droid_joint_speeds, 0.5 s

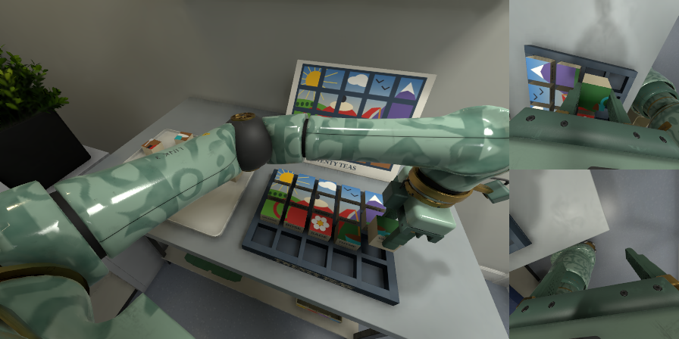R joints 84 77 -69 143 -130 116 -154, 350 -291 79, 0 0 -100, 0 -100 0, 110. L joints 95 -6 -76 77 124 -128 46, 484 -92 97, -1 0 -100, -99 -17 1, 44. Torso joints 214. Base. Head 30 45. Camera 193 40 449, 61 35 -71, 50 -87 0

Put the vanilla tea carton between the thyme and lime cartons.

[0.00, 0.00, 0.00, 0.00, 0.00, 0.00, 0.00, 0.00, -0.07, -0.01, -0.01, -0.01, -0.09, 0.04, -0.04, 0.64, 0.000, 0.000, 0.000, 0.000, 0.00, 0.00]
